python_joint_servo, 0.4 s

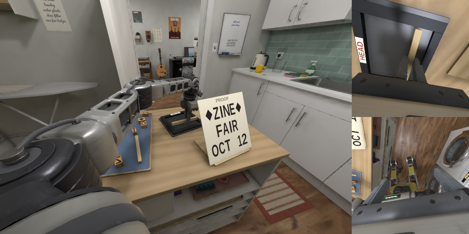R joints 164 32 -117 88 -31 110 -128, 300 -163 430, 0 0 -100, 0 -100 0, 110. L joints 90 44 -95 46 -88 90 -15, 558 424 49, -4 2 -100, -30 -95 -1, 13. Torso joints 338. Base. Head 45 32. Camera 104 63 414, 60 60 -52, 71 -71 0
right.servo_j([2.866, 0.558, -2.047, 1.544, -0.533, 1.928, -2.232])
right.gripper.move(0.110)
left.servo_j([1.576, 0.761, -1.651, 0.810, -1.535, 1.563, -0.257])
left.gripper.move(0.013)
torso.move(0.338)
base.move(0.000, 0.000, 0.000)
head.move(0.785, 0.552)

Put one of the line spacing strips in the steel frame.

left.servo_j([1.562, 0.761, -1.651, 0.809, -1.536, 1.550, -0.258])
left.gripper.move(0.008)
head.move(0.784, 0.552)
